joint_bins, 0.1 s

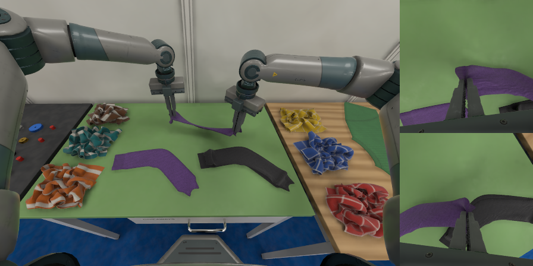R joints 95 36 -93 111 -87 89 -59, 560 -151 924, 0 0 -100, -73 -69 0, 3. L joints 108 24 -116 90 107 -72 65, 657 126 923, 1 0 -100, 10 -99 0, 5. Torso joints 648. Base. Head 0 48. Camera 135 0 1371, 67 0 -75, 0 -100 0

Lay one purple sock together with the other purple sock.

128 123 128 131 128 128 136 2 129 135 127 135 126 128 129 14 128 128 128 128 128 128
